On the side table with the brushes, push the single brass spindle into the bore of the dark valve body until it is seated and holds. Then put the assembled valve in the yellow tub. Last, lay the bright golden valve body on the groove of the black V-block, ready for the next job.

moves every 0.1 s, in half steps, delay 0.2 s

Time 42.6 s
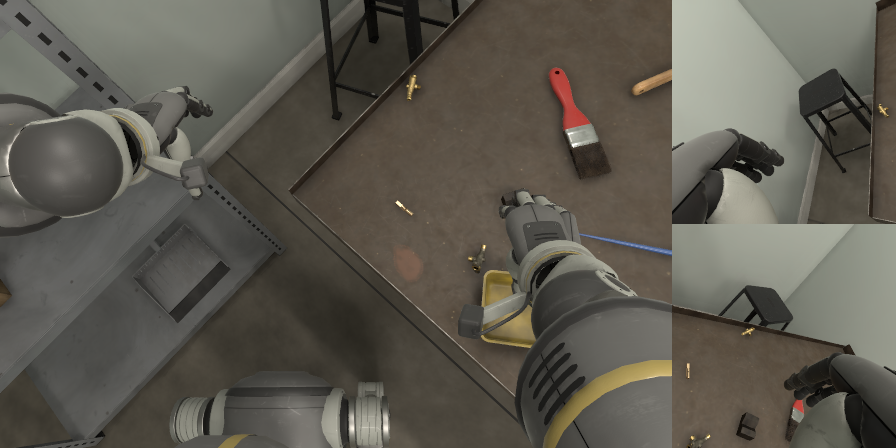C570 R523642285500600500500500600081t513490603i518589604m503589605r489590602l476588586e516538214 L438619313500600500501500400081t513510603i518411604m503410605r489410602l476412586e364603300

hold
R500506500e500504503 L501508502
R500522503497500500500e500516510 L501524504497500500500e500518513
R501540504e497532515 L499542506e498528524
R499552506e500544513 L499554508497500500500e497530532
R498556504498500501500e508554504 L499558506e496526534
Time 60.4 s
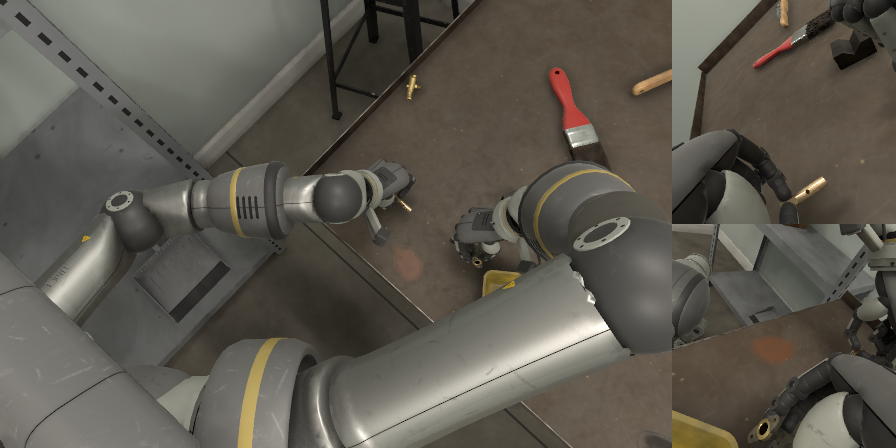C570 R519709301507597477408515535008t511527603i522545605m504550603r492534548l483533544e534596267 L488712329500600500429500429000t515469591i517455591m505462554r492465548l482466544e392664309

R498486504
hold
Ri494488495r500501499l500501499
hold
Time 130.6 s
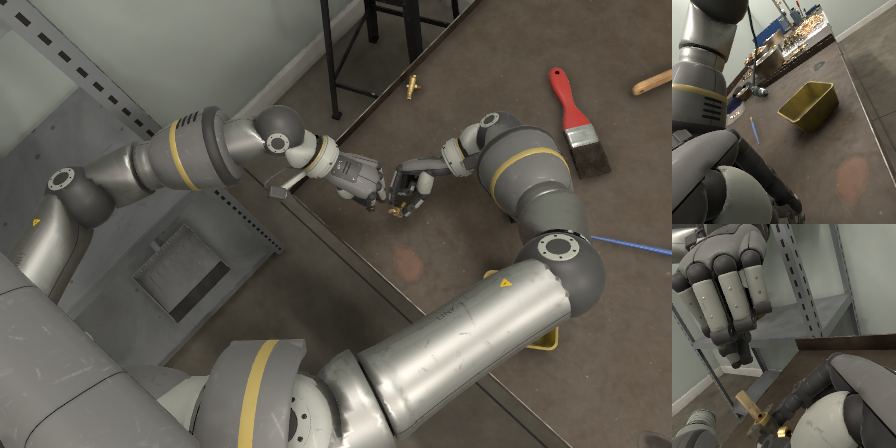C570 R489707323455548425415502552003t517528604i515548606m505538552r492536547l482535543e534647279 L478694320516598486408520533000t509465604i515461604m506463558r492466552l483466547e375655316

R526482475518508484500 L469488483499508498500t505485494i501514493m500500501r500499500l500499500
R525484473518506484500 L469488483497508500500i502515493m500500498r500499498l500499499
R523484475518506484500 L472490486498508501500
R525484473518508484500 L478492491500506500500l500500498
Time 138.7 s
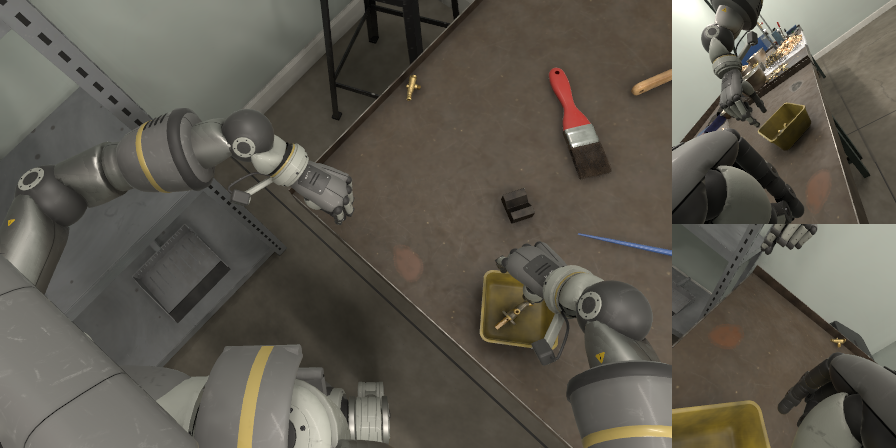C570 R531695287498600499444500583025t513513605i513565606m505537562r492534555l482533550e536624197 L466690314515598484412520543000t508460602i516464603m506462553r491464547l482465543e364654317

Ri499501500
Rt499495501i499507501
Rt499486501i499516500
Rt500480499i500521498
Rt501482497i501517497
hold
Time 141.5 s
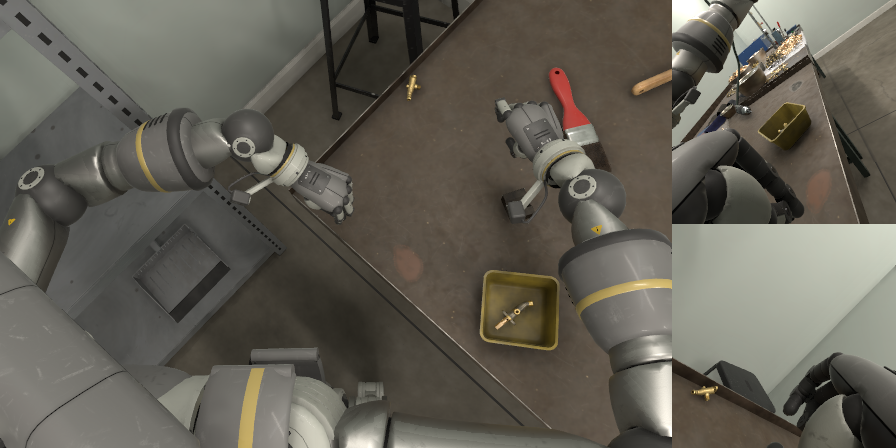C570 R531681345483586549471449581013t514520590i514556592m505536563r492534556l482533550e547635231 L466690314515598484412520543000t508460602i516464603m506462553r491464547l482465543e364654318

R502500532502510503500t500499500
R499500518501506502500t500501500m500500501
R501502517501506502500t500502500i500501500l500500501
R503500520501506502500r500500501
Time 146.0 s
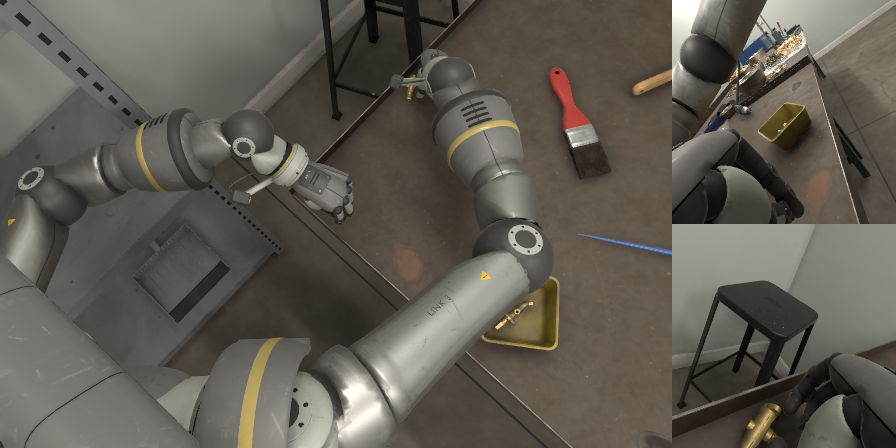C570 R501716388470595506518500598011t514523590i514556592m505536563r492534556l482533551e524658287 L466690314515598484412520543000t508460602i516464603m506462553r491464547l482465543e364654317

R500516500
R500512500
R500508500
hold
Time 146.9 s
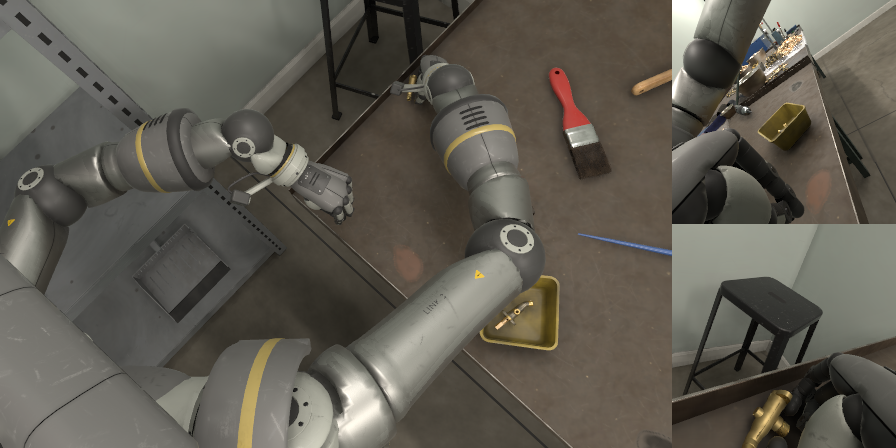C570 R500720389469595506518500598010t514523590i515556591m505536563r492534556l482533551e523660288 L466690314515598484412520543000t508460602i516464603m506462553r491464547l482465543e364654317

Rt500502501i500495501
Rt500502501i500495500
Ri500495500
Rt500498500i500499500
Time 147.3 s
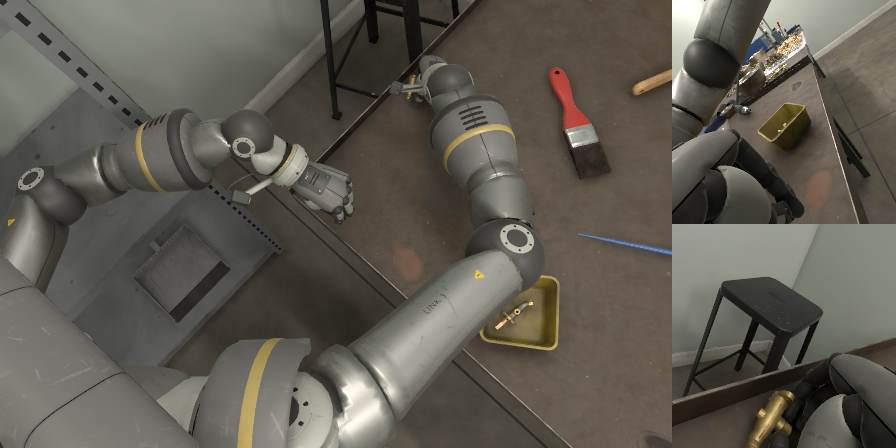C570 R500720389469595506518500598003t514527590i515550592m505536563r492534556l482533551e523660288 L466690314515598484412520543000t508460602i516464603m506462553r491464547l482465543e364654317

Rt500500499i500497498m500500499r500500499l500500499
Rt501503498i501495497m500500497r500500497l500500498
Rt501505498i501495497l501500498
Rt501506498i501495498m500500497l501500498
Rt500504499i500497499m500500497r500500498l501500498
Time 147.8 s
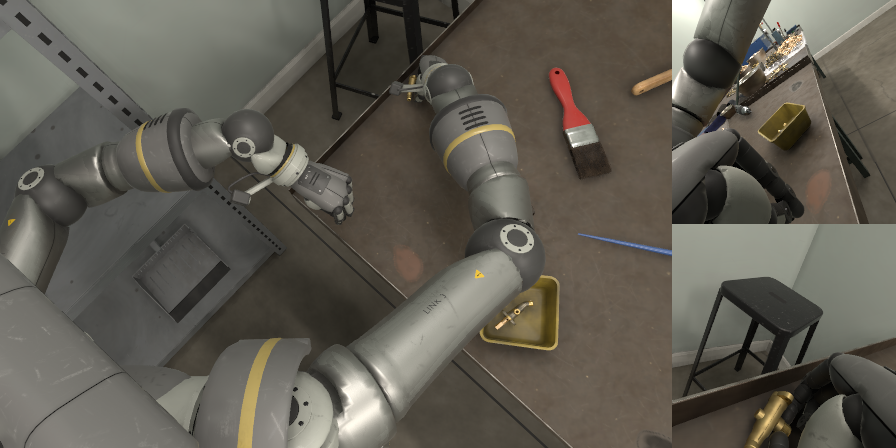C570 R500721389469595506518500598002t515527590i516546591m505536562r492534555l482533550e523660288 L466690314515598484412520543000t508460602i516464603m506462553r491464547l482465543e364654317

Rt500502500i500498500r500500498l500500498
Rm500500497r500500498l500500498
Rr500501498l500501499
Rt500504499i501497498l500501499
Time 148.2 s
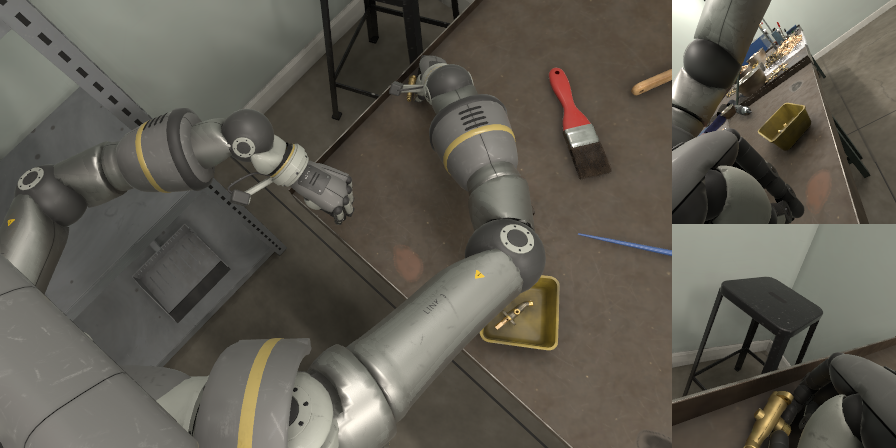C570 R500720389470595506518500598001t515528590i516546592m506537558r492534552l483533547e523660288 L466690314515598484412520543000t508460602i516464603m506462553r491464547l482465543e364654317

R500500500i501496498m500501499r500501498l500501499
R500496500t500505498m500501498l500501498
R501490502t500504498r499501498
R501486502t500502499i500498499
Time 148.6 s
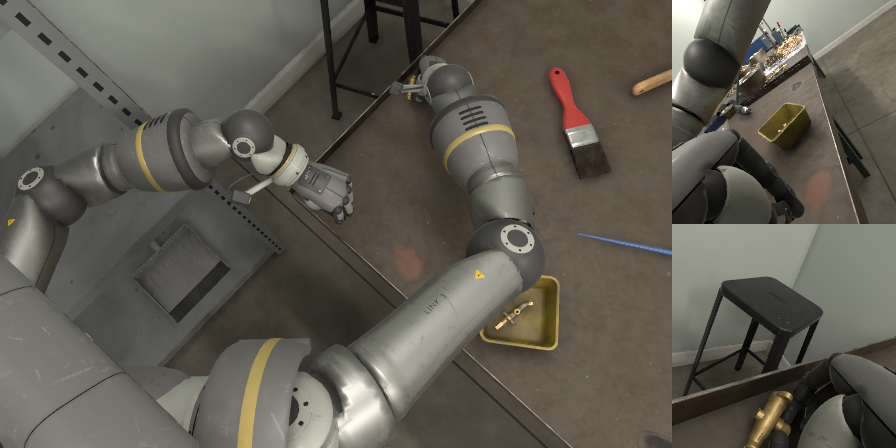C570 R500720389470595506518500598001t515528590i516546592m506537555r492535550l482534545e523660288 L466690314515598484412520543000t508460602i516464603m506462553r491464547l482465543e364654317

R500482500m500500501r500500501l500500501
R500482500m500499502
R498482501i501497499
R500482500
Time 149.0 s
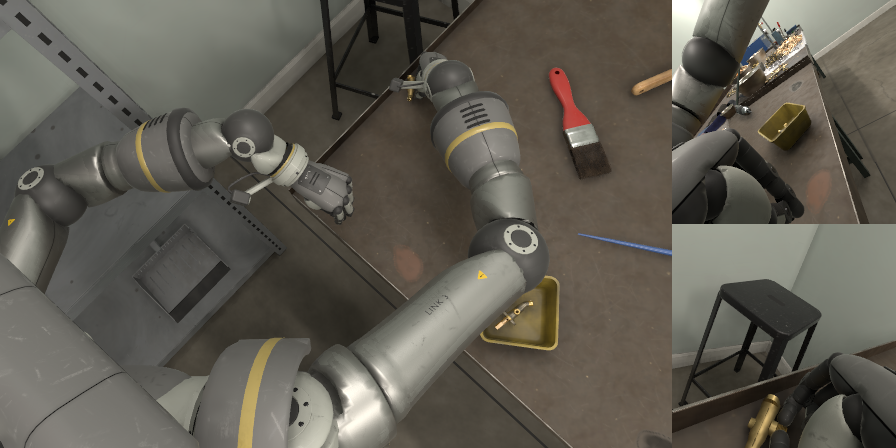C570 R500717389470595506517500598001t514528590i516546592m506537555r492535549l482535545e523659288 L466690314515598484412520543000t508460602i516464603m506462553r491464547l482465543e364654317

R500480500t501503500m500500501r500500501l500499501
R502476499
R500476500
R500476500
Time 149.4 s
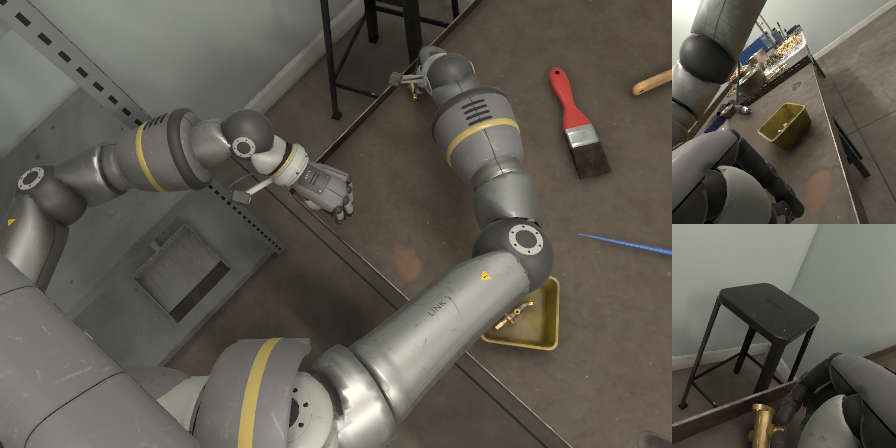C570 R500713389470595506518500598000t514528590i516545592m506537556r492535550l482534546e524658288 L466690314515598484412520543000t508460602i516464603m506462553r491464547l482465543e364654317

R499478498
R500480500
hold
hold
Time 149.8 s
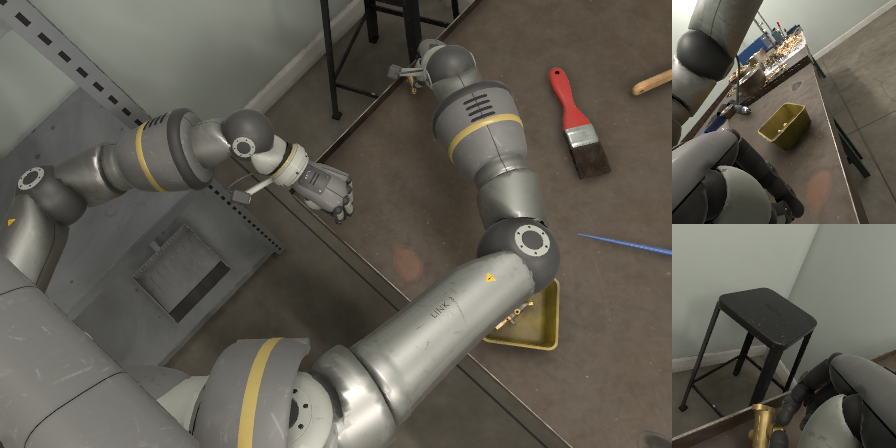C570 R500708389470595506517500598000t514528591i516546592m506537557r492535551l482533546e526656287 L466690314515598484412520543000t508460602i516464603m506462553r491464547l482465543e364654317

R500500500
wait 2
R502500493498504501500
R507500487497508502500
R514500479497512502500
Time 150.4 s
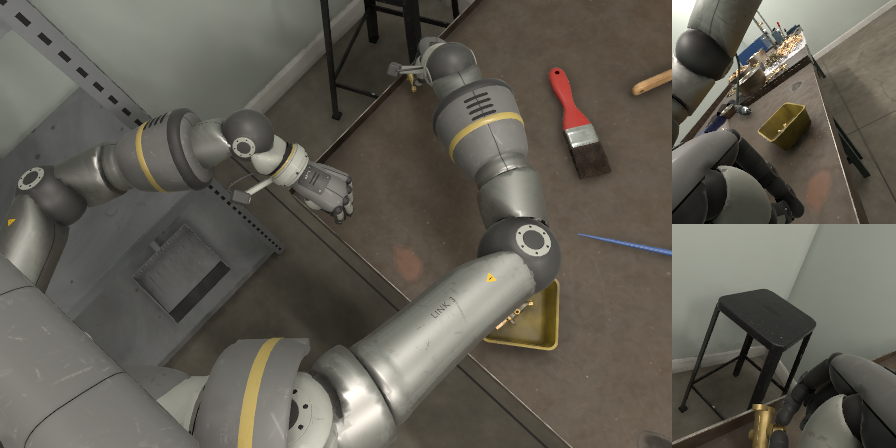C570 R500707389470595506518500598000t514528591i516546592m506537557r492535551l482533546e526655287 L466690314515598484412520543000t508460602i516464603m506462553r491464547l482465543e364654317

R516498475495516504500
R521498469495520504500
R522498463494522505500
R527498459492524506500
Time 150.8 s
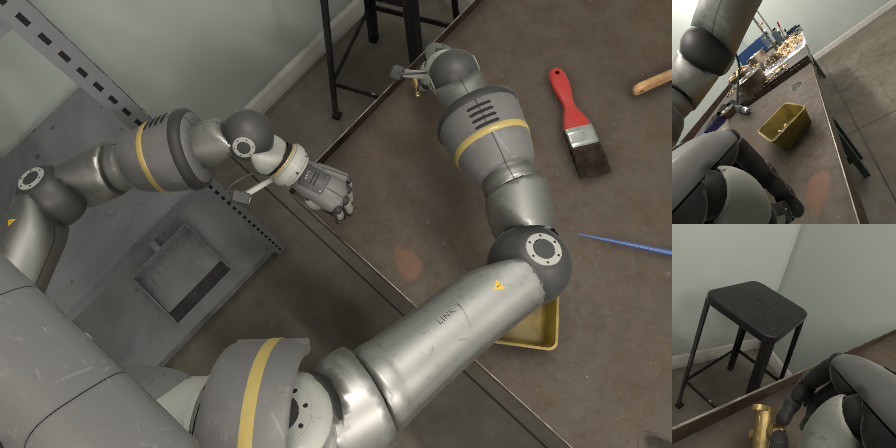C570 R503707385468595506526503596000t515528591i516546592m506537557r492535551l482533546e529655283 L466690314515598484412520543000t508460602i516464603m506462553r491464547l482465543e364654317

R528498458491524505500e524482469
R528498458491524505500
R525496458492526506500
R527498456494526505500
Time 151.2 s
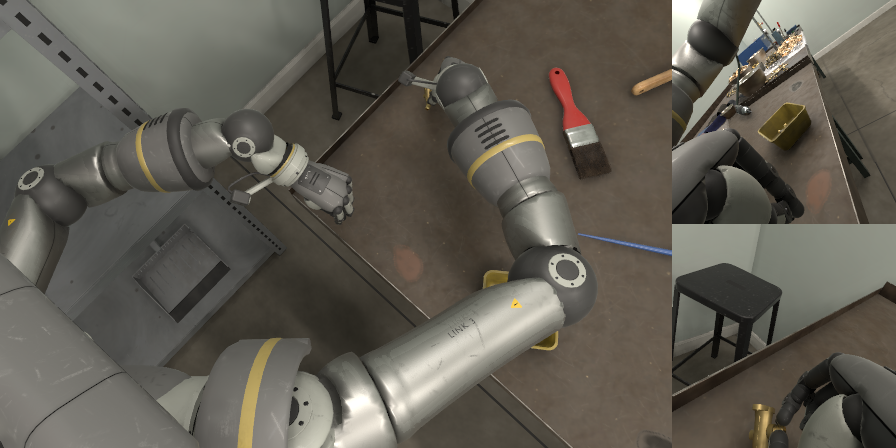C570 R508707376466594507542509590000t515528591i516546592m506537557r492535551l482533546e534652277 L466690314515598484412520543000t508460602i516464603m506462553r491464547l482465543e364654317

R527498456494526505500
R525498458492524506500
R525498458492524506500
R527498456491526505500
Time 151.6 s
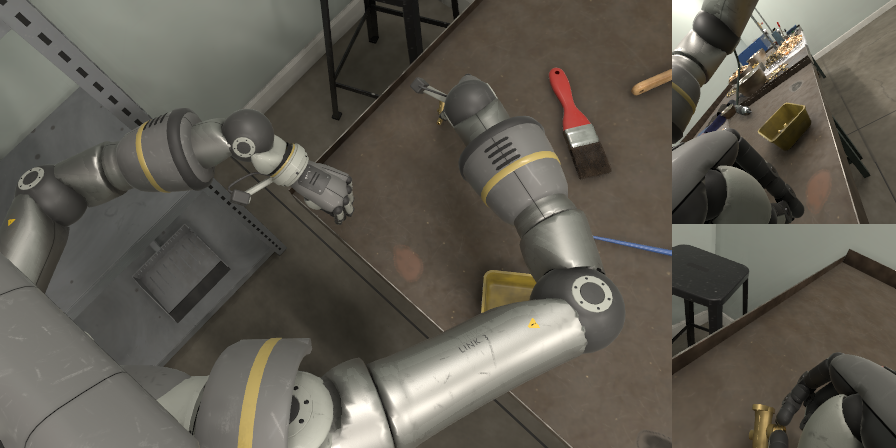C570 R514706367464593509559515579000t515528591i516546592m506537557r492535551l482533546e539649269 L466690314515598484412520543000t508460602i516464603m506462553r491464547l482465543e364654317

R527498456491526505500
R525498458492524506500
R525498458492524506500
R527498456494526505500
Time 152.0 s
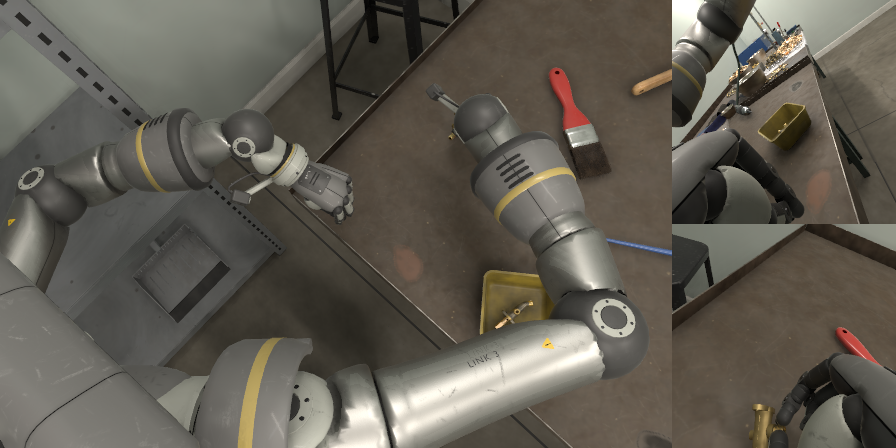C570 R520705358462592510572522566000t515528591i516546592m506537557r492535551l482533546e542645263 L466690314515598484412520543000t508460602i516464603m506462553r491464547l482465543e364654317

R528498458494526505500
R528500458492526506500
R525500458492524506500
R525500458491524505500
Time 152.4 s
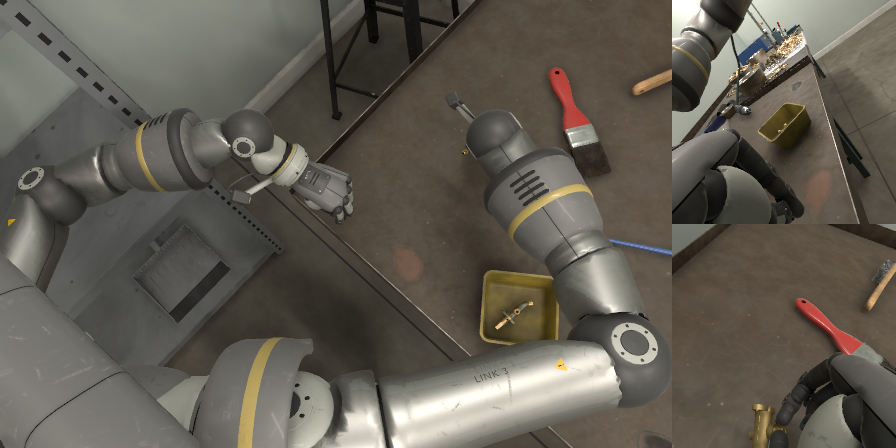C570 R525705348460591513582528550000t515528591i516546592m506537557r492535551l482533546e544641256 L466690314515598484412520543000t508460602i516464603m506462553r491464547l482465543e364654317

R527500456491526505500
R527500456492526506500
R525500458492524506500
R525502458492524506500
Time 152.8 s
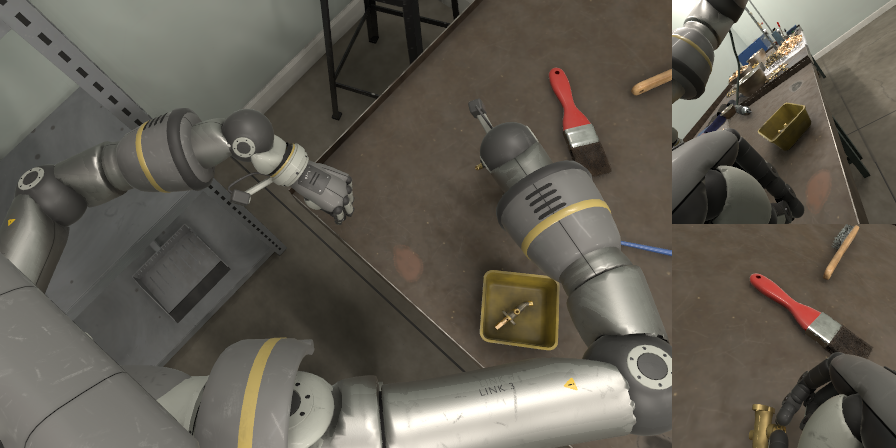C570 R531705339460590515589534531000t515528591i516546592m506537557r492535551l482533546e546637250 L466690314515598484412520543000t508460602i516464603m506462553r491464547l482465543e364654317

R527504456492526503500
R527504459492524503500
R524504462494522505500
R520504467494520505500
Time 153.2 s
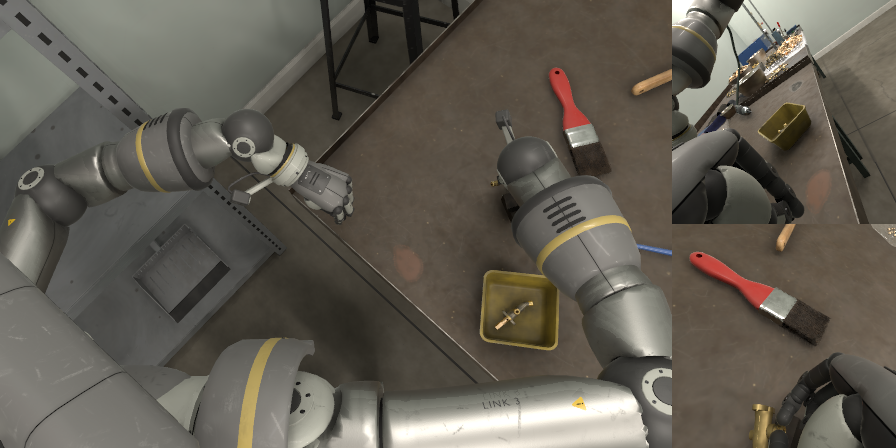C570 R537705330459590518591539512000t515528591i516546592m506537557r492535551l482533546e547632245 L466690314515598484412520543000t508460602i516464603m506462553r491464547l482465543e364654317

R515506473495516504500
R513506480497512502500
R509506485497508502500
hold
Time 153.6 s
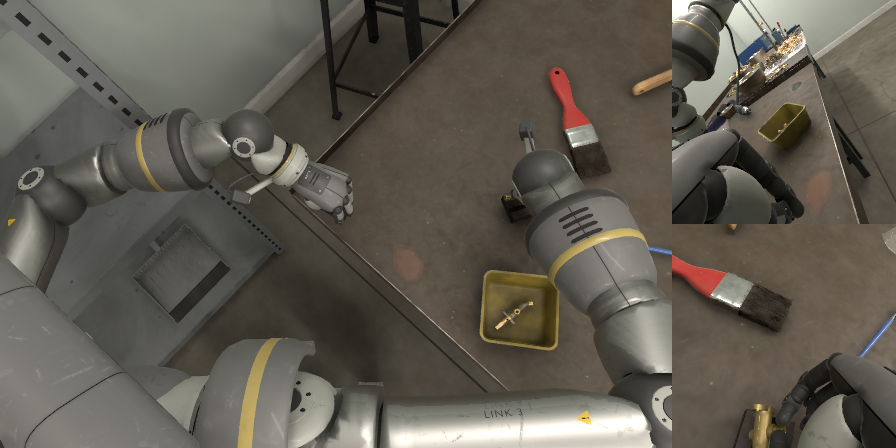C570 R541706323459589521591542497000t515528591i516546592m506537557r492535551l482533546e547629241 L466690314515598484412520543000t508460602i516464603m506462553r491464547l482465543e364654317

R502500499500502500500
hold
hold
R500504500
